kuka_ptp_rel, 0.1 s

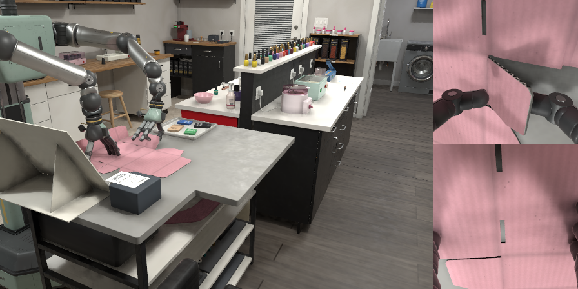R joints 94 16 -122 79 -58 7 65, 594 -105 18, 6 2 -100, 1 100 2, 126, tips 0 -76 145, 23 74 147, 0 74 146, -23 74 146. L joints 86 21 -111 57 -55 21 38, 670 134 24, 4 -32 -95, 7 95 -31, 30, tips 0 25 129, 23 -100 131, 0 -23 130, -23 -101 130. Torso joints 735. Base. Camera 1583 -1079 588, -41 84 -36, 90 44 1

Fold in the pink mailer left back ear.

R: GRIP(116.7)
L: PTP_REL {A1 0.74, A2 -2.21, A3 -0.55, A4 -0.35, A5 -1.79, A6 -1.66, A7 1.55}
L: GRIP(25.4)
L: SET_middle({middle_x 0.0, middle_y 0.1, middle_z 1.0})
L: SET_ring({ring_x 0.0, ring_y -0.8, ring_z -1.0})
